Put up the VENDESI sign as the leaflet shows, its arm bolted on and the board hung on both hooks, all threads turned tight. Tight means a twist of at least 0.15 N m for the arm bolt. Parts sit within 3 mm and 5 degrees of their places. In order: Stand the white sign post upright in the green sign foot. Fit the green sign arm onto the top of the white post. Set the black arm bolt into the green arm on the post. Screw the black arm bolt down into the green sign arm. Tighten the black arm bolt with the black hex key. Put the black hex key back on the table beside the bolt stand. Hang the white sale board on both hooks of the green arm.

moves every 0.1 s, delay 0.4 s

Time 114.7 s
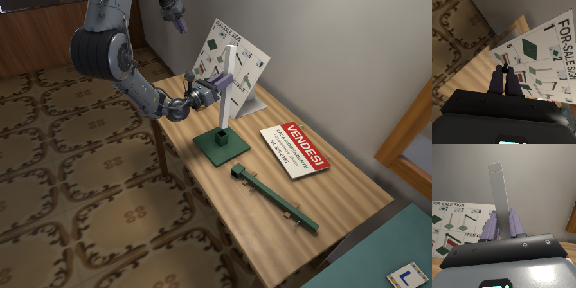C548 R515627444577480561557478421025e445570373 L469639553540590515589466469012e369569572

R500509501
R501505506
R502502510
R501499503503500500500
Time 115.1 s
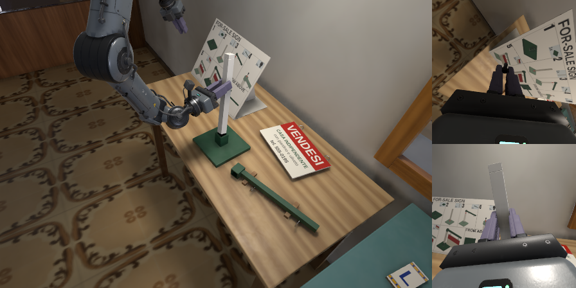C548 R514634444576479561558479421025e443575378 L469639553540590515589466469012e369569572

R499497494508499499500
R498497489510500499500
R498498489510500499500
R498499489510500499500
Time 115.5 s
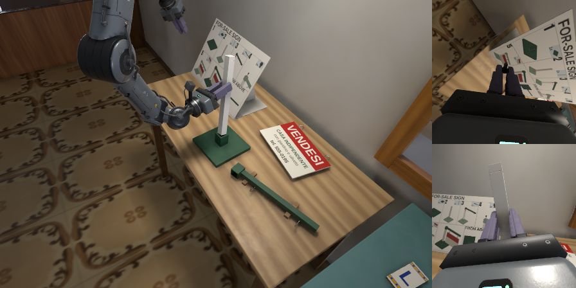C548 R514636446576480561557477421025e443577381 L469639553540590515589466469012e369569572

R498500489509500499500
R498501489508500499500
R498502488508500500500
R497505486509500500500
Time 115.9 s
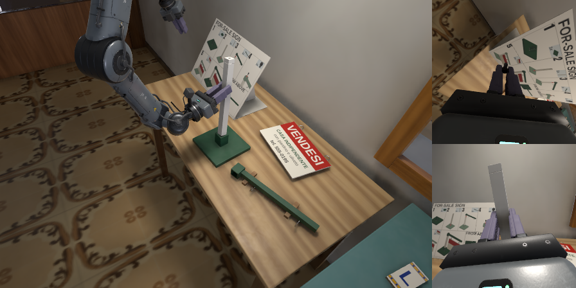C548 R514635441575471559557486419025e439579386 L469639552540590515589466469012e369569572

R497508485508500499500
R497511487506500500500
R498512490504500500500
R499513494
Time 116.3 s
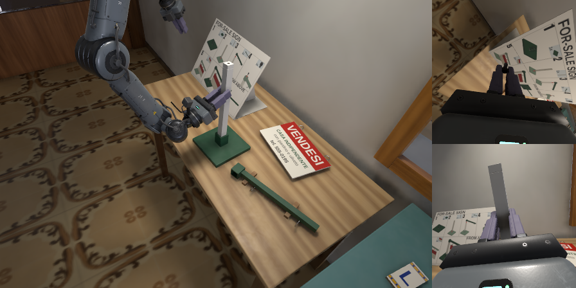C548 R513636435575463555557494418025e435583395 L469639553540590515589466469012e369569572

R500514498
R500514500
R500513500
R500508500500500501500
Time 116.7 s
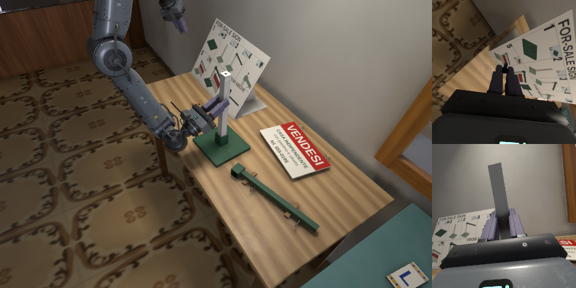C548 R511641430574457552557500418025e434588407 L469639553540590515589466469012e369569572

hold
hold
hold
R500503499500500501533
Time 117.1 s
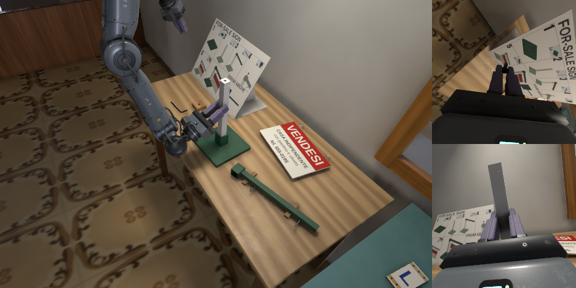C548 R512646430574457552557500418025e439591413 L469639553540590515589466469012e369569572

hold
hold
hold
hold
hold
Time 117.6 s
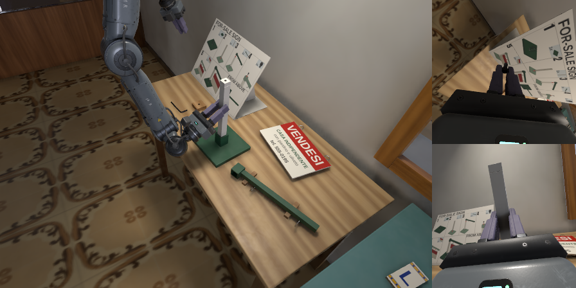C548 R511646430574457552557500418025e440592414 L469639553540590515589466469012e369569572

R498500499
R492500494
R484500488499501501494
R476502480499503504500
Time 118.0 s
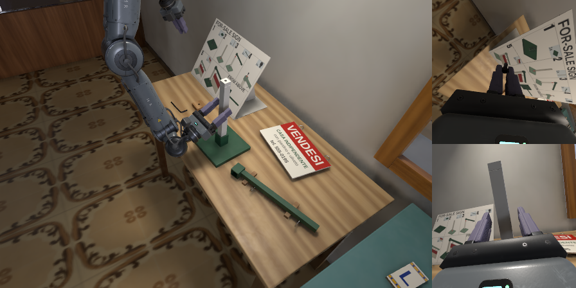C548 R512647430574457552557501418058e440592414 L469639553540590515589466469012e369569572

R474504474500505507500
R483508475501507511500
R495512479501508514500
R504514481500509516500
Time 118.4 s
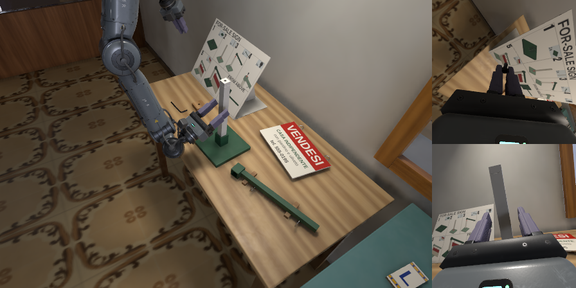C548 R508647428575458551557501418058e438591413 L469639553540590515589466469012e369569572

R508514481500510516500
R511515481501510515500
R514515482501510515500
R516514483500510516500
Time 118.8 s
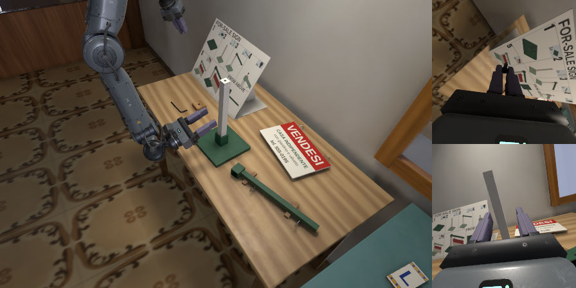C548 R500651417585470543548510413052e429587410 L469639553540590515589466469012e369569572

R516514482500510516500
R517514483500510515500
R519513484500510515500
R520511484500510516500
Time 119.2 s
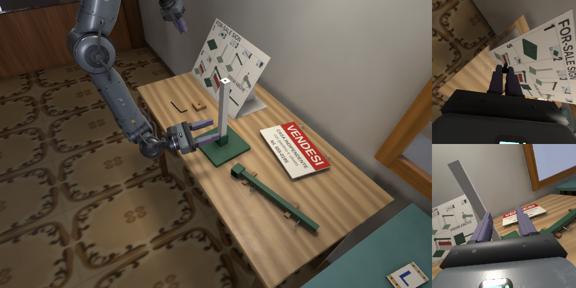C548 R505657409595491530531521407052e426583401 L469639553540590515589466469012e369569572

R521510484500510516500
R521509484500510516500
R521509485500510515500
R521508485499510515500
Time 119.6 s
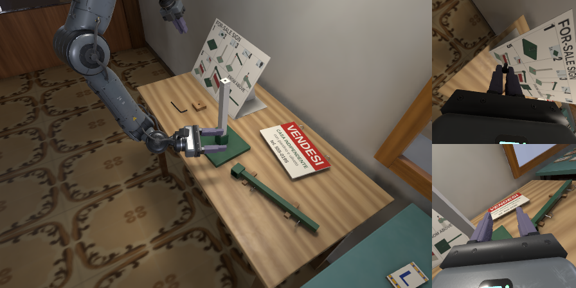C548 R512663401598513515511527404052e426577391 L469639553540590515589466469012e369569572

R521507486500510515500
R521506486500510515500
R521506486500511515500
R520506487500511515500
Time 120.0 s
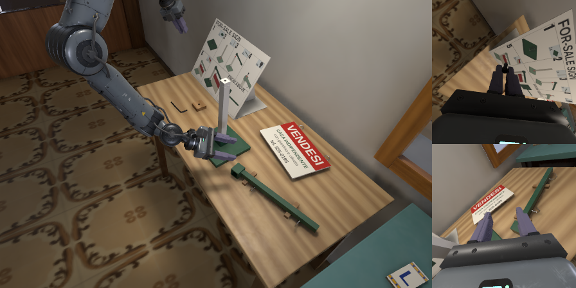C548 R521667394593536501490528404052e429572382 L469639553540590515589466469012e369569572

R519506486500511515500
R518507486500511515500e514504499
R518507487500511515500
R516509488500511515500
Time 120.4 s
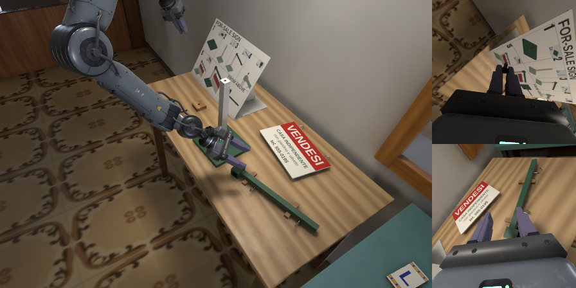C548 R530670388582556487469524408052e434570377 L469639553540590515589466469012e369569572

R515511488500511515500
R513515488500511514500
R512517489500511513500
R509516491500509511500
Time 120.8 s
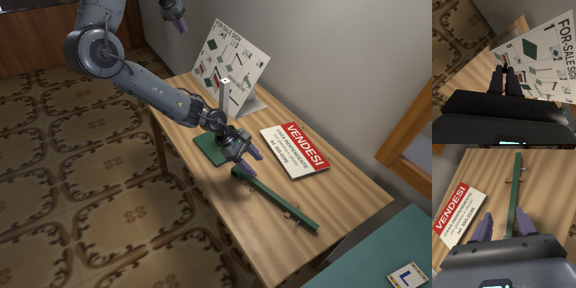C548 R538673382564573476450516415052e440571376 L469639553540590515589466469012e369569572

R506514493501507508500
R502509496501504505500
hold
hold
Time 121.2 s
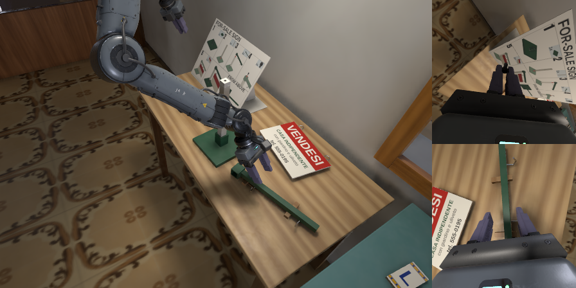C548 R544679376543584467434504425052e450577380 L469639553540590515589466469012e369569572

hold
R504507497
R508515494499500499500
R510519493
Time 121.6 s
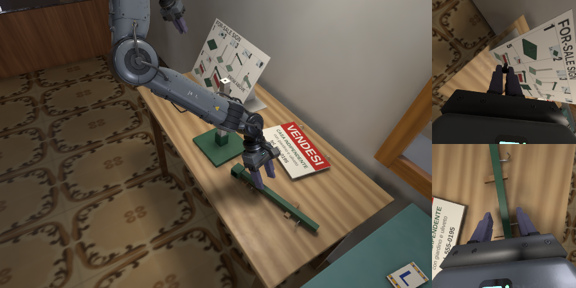C548 R546683374533588466429499429052e455580383 L469639553540590515589466469012e369569572

R509520493500499499500
R508518493
R506513495500500500460
R504508498500500500460
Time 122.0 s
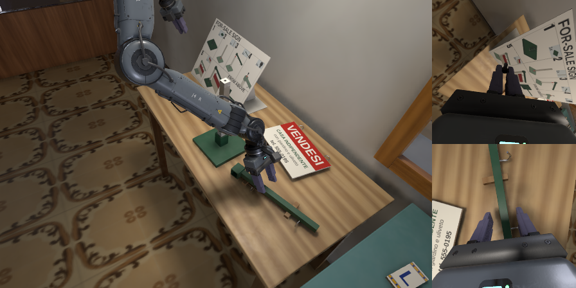C548 R548687372534587465429499429052e458581385 L469639553540590515589466469012e369569572

R501505499500500500460
hold
hold
R500500500500500500460
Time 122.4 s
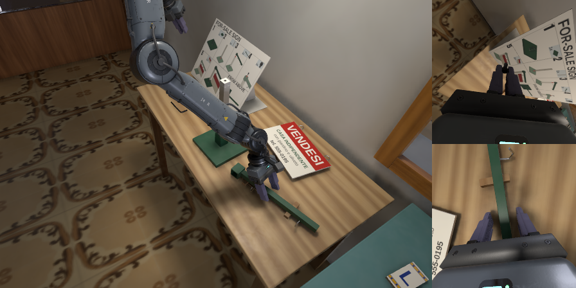C548 R551694369535587465430500429052e466584389 L469639553540590515589466469012e369569572

R500500500500500500472
hold
hold
hold
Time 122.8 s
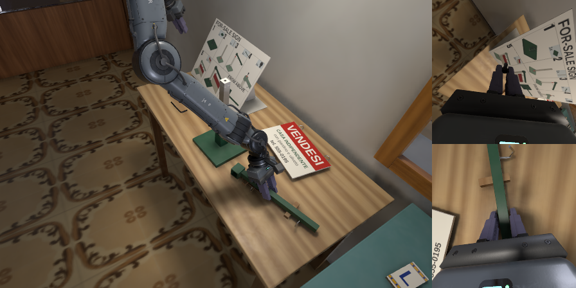C548 R551695369535587465430500429021e467584389 L469639553540590515589466469012e369569572

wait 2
R500490500
R500479500501500500500
R499467501504497500500e477488480
R496459504508493499500e470484476
R492457509511490498500
R489459513513488498500
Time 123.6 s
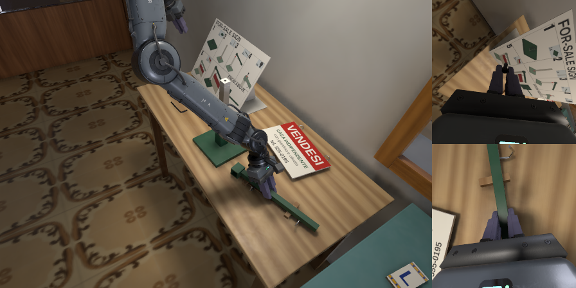C548 R551694370535587465430500429020e466584388 L469639553540590515589466469012e369569572

R488460517514488498500
R487459519514488498500
R487459522514488497500
R488460524514488497500e482480486
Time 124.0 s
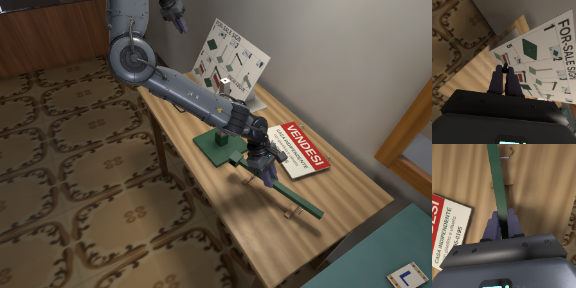C548 R549677372539590478436509423020e454577379 L469639553540590515589466469012e369569572

R488461526514487498500e486483489
R489461528514487498500
R490461529515488498500
R491463531515488498500
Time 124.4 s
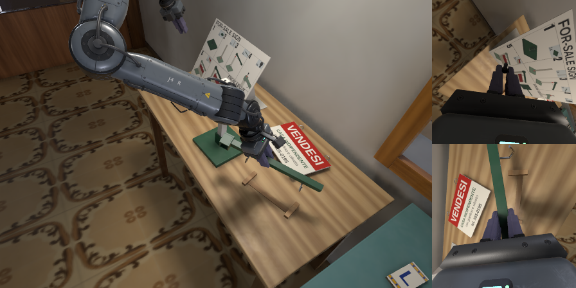C548 R543660380544590504452527417020e443566370 L469639553540590515589466469012e369569572

R492464532514488497500
R493465533514488497500
R493467533515488498500
R494468533515488498500
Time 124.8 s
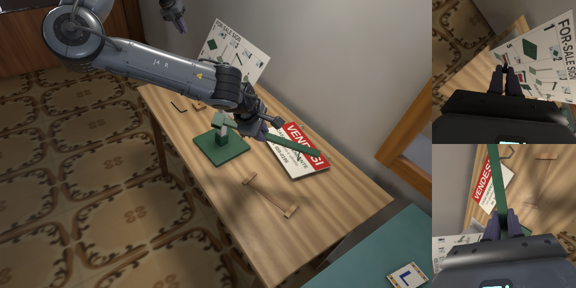C548 R539643392544584530469546417020e438559366 L469639553540590515589466469012e369569572

R495469534514488497500
R496471534514488497500
R497473534514488497500
R498475533514488497500
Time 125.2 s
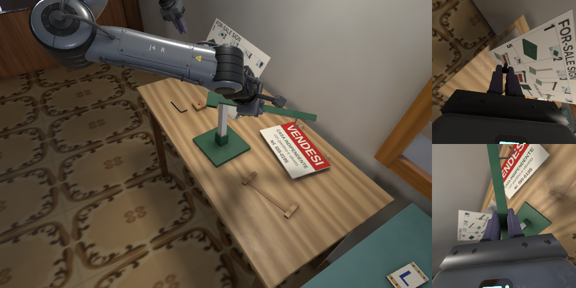C548 R536628407540574555486564424020e437555363 L469639553540590515589466469012e369569572

R498477533514488498500
R499478532514488498500
R500480531514488497500
R500482530513488497500e523510505
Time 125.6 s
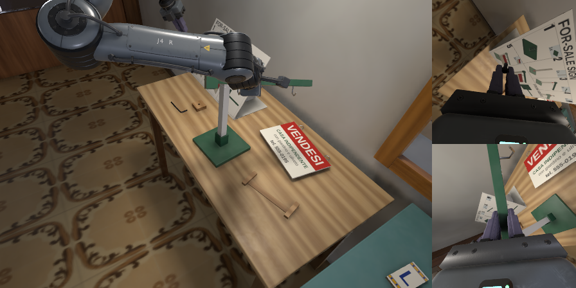C548 R534615422531558575502579438020e441556362 L469639553540590515589466469012e369569572

R500485528513489498500
R500487526514488498500
R501490523514488497500
R502492519513489497500
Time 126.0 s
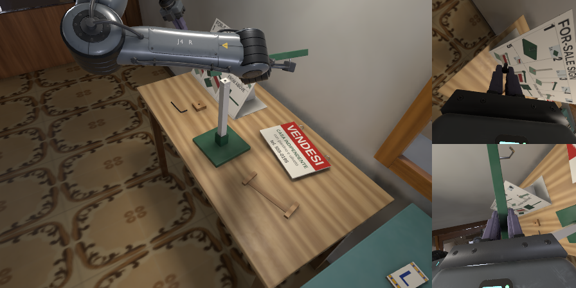C548 R534605436518539590516589458020e450558362 L469639553540590515589466469012e369569572

R500496513510491498500
R500500507507493499500
hold
R500500500501499500500
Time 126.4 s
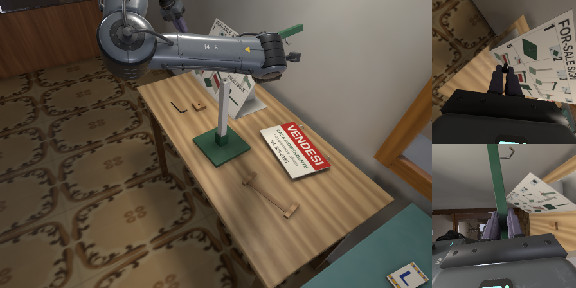C548 R535600448502519598526595481020e462562365 L469639553540590515589466469012e369569572

hold
hold
R500507501
R499515501500500499500
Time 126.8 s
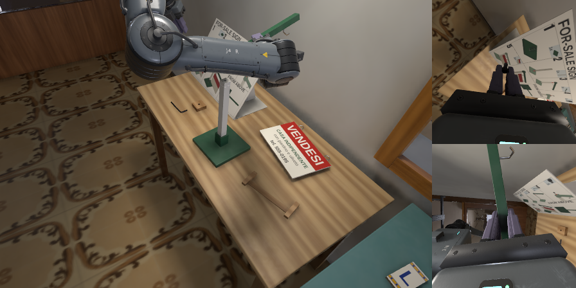C548 R535599452492508599530595494020e471563366 L469639553540590515589466469012e369569572

R499517501
R499516501
R501514501
R504510500
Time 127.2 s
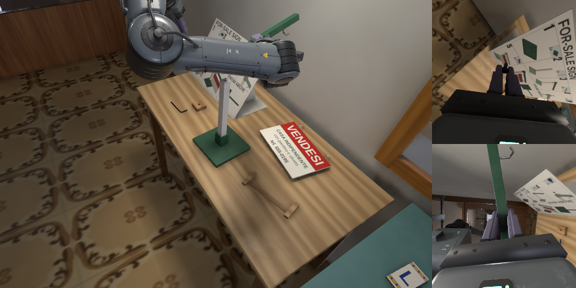C548 R535600452492508599530595495020e472563367 L469639553540590515589466469012e369569572

R508504499
R511499498
R510501498500500503500
R506505499501500507500
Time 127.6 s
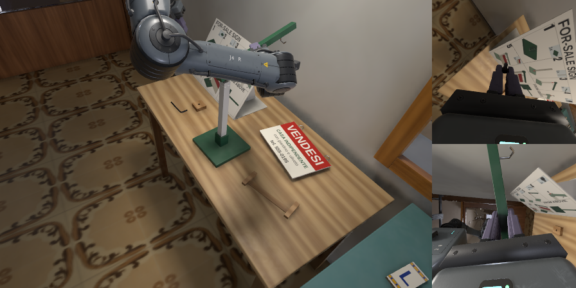C548 R535607452492508599531595495020e474564368 L469639553540590515589466469012e369569572

R505507500502500507500
R505508500501500508500
R504512500501500510500e514500506
R503515500502500511500e516500507
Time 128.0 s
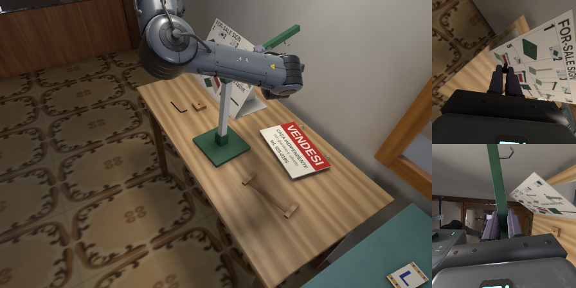C548 R538609451492508599528596495020e478564369 L469639553540590515589466469012e369569572

R502516500502500510500
R499516500501500508500
R497515500501500506500e509500505
R497514500501500504500
